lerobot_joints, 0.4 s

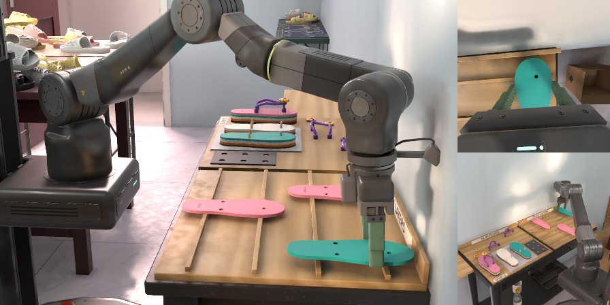R joints 32 70 28 2 79 -32, 666 -448 44, 7 0 -100, 0 -100 0, 75. Torso joints 333. Base. Camera 531 -1320 459, -9 95 -30, 100 9 -1
{"j1.pos": 32.1, "j2.pos": 69.6, "j3.pos": 28.2, "j4.pos": 2.1, "j5.pos": 78.6, "j6.pos": -32.3, "grip.pos": 68, "t1.pos": 333.2, "forward.pos": 0.0, "left.pos": 0.0, "turn_left.pos": 0.0}

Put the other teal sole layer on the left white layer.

{"j1.pos": 30.9, "j2.pos": 65.2, "j3.pos": 32.8, "j4.pos": 2.0, "j5.pos": 78.4, "j6.pos": -31.1, "grip.pos": 63, "t1.pos": 333.3, "forward.pos": 0.0, "left.pos": -0.1, "turn_left.pos": 0.0}
